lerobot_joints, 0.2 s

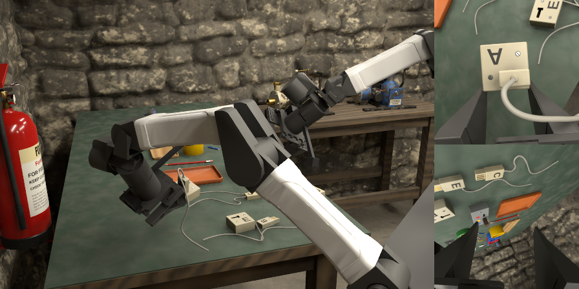R joints 29 16 103 16 112 57, 508 -86 962, 76 0 -65, 39 80 46, 75. L joints -7 52 49 70 54 77, 572 229 945, 19 -56 -81, -96 7 -27, 54. Camera -67 871 1357, 59 -74 -31, -79 -62 -3
{"right_j1.pos": 28.9, "right_j2.pos": 15.7, "right_j3.pos": 102.7, "right_j4.pos": 15.6, "right_j5.pos": 111.9, "right_j6.pos": 56.8, "right_grip.pos": 99, "left_j1.pos": -7.1, "left_j2.pos": 52.5, "left_j3.pos": 48.8, "left_j4.pos": 70.3, "left_j5.pos": 54.5, "left_j6.pos": 76.9, "left_grip.pos": 72}

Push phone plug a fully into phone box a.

{"right_j1.pos": 22.6, "right_j2.pos": 17.5, "right_j3.pos": 99.3, "right_j4.pos": 21.8, "right_j5.pos": 103.9, "right_j6.pos": 65.5, "right_grip.pos": 99, "left_j1.pos": -7.2, "left_j2.pos": 54.1, "left_j3.pos": 47.0, "left_j4.pos": 71.4, "left_j5.pos": 57.3, "left_j6.pos": 82.6, "left_grip.pos": 66}
